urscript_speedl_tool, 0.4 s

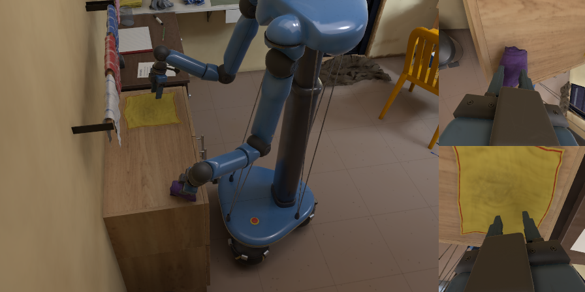R -302 1241 1612, -20 98 -7, -50 -4 87, 45. L -128 1253 1026, -34 85 41, 16 -37 91, 34. Base. Camera 2124, 1 71 71, 100 -1 0

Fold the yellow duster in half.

speedl(in_tool([0.000, 0.000, 0.000, 0.00, 0.00, 0.00]), a=5) # right
rq_move(133) # right
speedl(in_tool([0.056, 0.048, 0.001, 0.37, -0.26, 0.10]), a=5) # left
rq_move(158) # left
set_base([0.000, 0.000, 0.000])
